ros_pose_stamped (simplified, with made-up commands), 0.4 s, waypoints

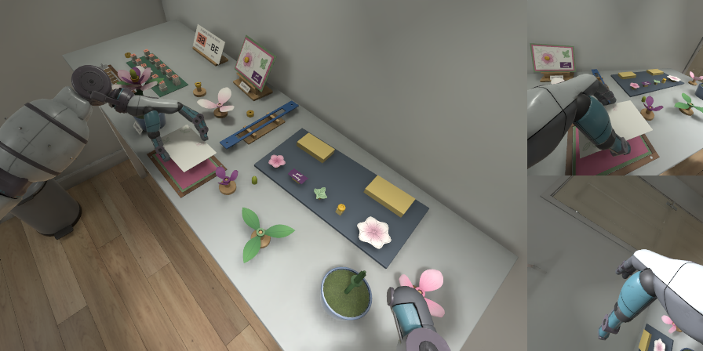R 705 39 1286, 70 71 7, 71 -71 2, 119, tips 21 -14 152, 30 130 154, 6 130 155. L 603 665 926, 17 -61 -78, -98 -15 -10, 97, tips 23 1 153, 30 -115 155, 6 -118 155. Camera 557 100 1473, 28 54 -79, 89 -45 1
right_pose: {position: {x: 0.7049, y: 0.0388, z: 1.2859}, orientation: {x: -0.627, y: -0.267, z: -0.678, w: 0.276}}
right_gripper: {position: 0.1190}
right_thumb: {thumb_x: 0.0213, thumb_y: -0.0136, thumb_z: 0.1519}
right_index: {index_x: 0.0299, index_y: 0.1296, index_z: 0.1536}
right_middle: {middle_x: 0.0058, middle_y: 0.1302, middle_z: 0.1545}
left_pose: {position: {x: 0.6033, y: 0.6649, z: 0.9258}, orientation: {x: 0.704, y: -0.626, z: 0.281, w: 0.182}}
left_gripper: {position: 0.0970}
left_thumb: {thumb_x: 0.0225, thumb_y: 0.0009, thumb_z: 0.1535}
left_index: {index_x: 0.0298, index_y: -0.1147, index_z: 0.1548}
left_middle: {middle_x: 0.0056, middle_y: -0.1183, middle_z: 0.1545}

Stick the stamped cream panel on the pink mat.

right_pose: {position: {x: 0.7059, y: 0.0386, z: 1.2861}, orientation: {x: -0.628, y: -0.267, z: -0.678, w: 0.275}}
right_thumb: {thumb_x: 0.0212, thumb_y: -0.0135, thumb_z: 0.1519}
left_pose: {position: {x: 0.5934, y: 0.6694, z: 0.8995}, orientation: {x: 0.702, y: -0.628, z: 0.281, w: 0.185}}
left_gripper: {position: 0.0826}
left_thumb: {thumb_x: 0.0225, thumb_y: -0.0020, thumb_z: 0.1539}
left_index: {index_x: 0.0298, index_y: -0.1152, index_z: 0.1549}
left_middle: {middle_x: 0.0058, middle_y: -0.1152, middle_z: 0.1546}
